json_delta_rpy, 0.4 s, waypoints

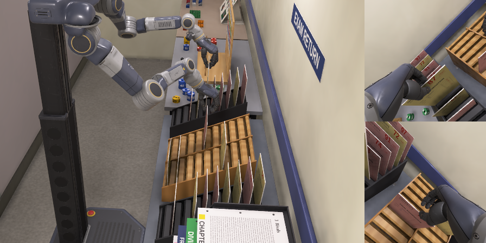R 531 93 1020, 0 -1 -100, 99 17 0, 13, tips 15 33 124, 21 61 126, 4 61 125, -12 62 122, -27 64 109. L 530 382 1093, 0 0 -100, -98 18 0, 0, tips 15 -41 124, 20 -55 125, 4 -54 125, -13 -51 122, -28 -52 110. Base. Camera 471 -1627 2014, -3 85 -53, 100 5 3

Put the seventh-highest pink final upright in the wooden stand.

{"right": {"position": {"x": 17.2, "y": -53.3, "z": 38.6}, "rotation": {"roll": 0.2, "pitch": 0.3, "yaw": -0.5}, "grip": 0.14, "thumb": {"thumb_x": -0.1, "thumb_y": -0.6, "thumb_z": 0.0}, "index": {"index_x": 0.0, "index_y": 0.2, "index_z": 0.1}, "middle": {"middle_x": 0.0, "middle_y": -0.2, "middle_z": -0.3}, "little": {"little_x": 0.0, "little_y": 0.3, "little_z": 0.0}}, "left": {"position": {"x": -4.6, "y": -38.9, "z": 69.6}, "rotation": {"roll": -0.1, "pitch": 0.1, "yaw": 0.0}, "thumb": {"thumb_x": 0.0, "thumb_y": -10.0, "thumb_z": -4.0}, "index": {"index_x": -0.3, "index_y": 7.4, "index_z": -2.8}, "middle": {"middle_x": 0.1, "middle_y": 1.5, "middle_z": -0.5}, "ring": {"ring_x": 0.5, "ring_y": 1.1, "ring_z": -0.2}, "little": {"little_x": 0.1, "little_y": -0.4, "little_z": 0.0}}, "base": {"forward": 0.1, "left": 0.0, "turn_left": 0.0}}
